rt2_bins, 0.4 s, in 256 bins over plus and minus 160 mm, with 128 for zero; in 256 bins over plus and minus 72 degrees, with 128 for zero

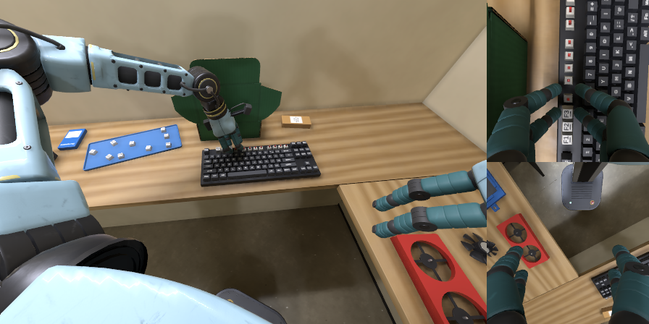R 284 -151 1255, 0 0 -100, 0 100 0, 112, tips 19 -66 131, 19 66 131, -19 66 131, -19 -66 131. L 503 237 1046, 17 -27 -95, -85 -52 0, 16, tips 19 16 131, 19 -16 131, -19 -17 131, -19 16 131. Base. Camera 123 33 1475, 58 27 -77, 42 -91 0

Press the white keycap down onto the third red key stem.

0 128 128 128 128 128 128 0 128 128 128 128 128 128 128 128 128 128 128 128 128 129 138 128 128 128 216 128 128 128 128 128 128 128 128 128 128 128 128 128 128 128
